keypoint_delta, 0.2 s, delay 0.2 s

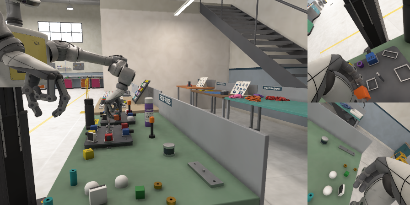R -268 90 483, 1 100 1, 100 -1 8, 28, tips 15 29 134, 25 73 136, 7 72 135, -11 43 71. L -215 227 1061, 15 98 9, 89 -18 42, 22, tips 15 -29 134, 26 -67 135, 7 -68 135, -11 -46 60. Base. Camera 349, 0 15 99, 100 1 0

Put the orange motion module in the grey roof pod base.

R500500500496500500505500500t500499500i499501500m500501500r500500500 L460532506492503478514498502t499489497i498506498m500505498r500501500 B500500500
